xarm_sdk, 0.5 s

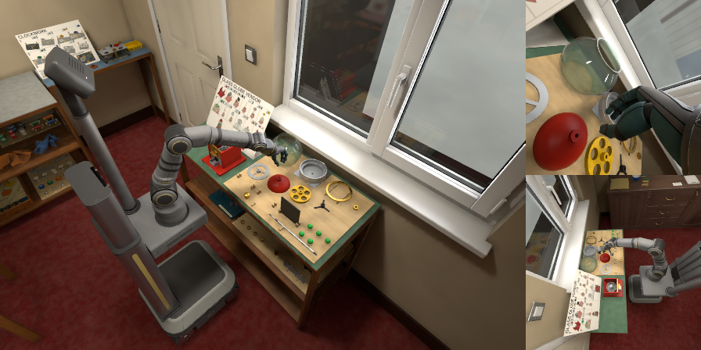R 547 -187 945, 6 -19 -98, 100 2 6, 18, tips 12 24 105, 20 55 105, 6 55 105. Base. Camera -182 -842 1920, 47 49 -74, 73 -69 0
arm.set_servo_cartesian([547.1, -186.5, 945.2, 176.6, 11.3, 90.5])
arm.set_gripper_position(191)
arm.move_thumb(12.5, 23.9, 104.8)
arm.move_index(20.1, 54.5, 105.0)
arm.move_middle(5.7, 54.7, 105.2)
base.move(0.0, 0.0, 0.0)

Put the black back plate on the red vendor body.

arm.set_servo_cartesian([456.4, -329.3, 964.1, 174.7, 9.3, 89.9])
arm.move_thumb(12.5, 24.5, 104.8)
arm.move_index(20.1, 54.6, 105.0)
arm.move_middle(5.6, 54.0, 105.2)
base.move(0.0, 0.1, 0.0)
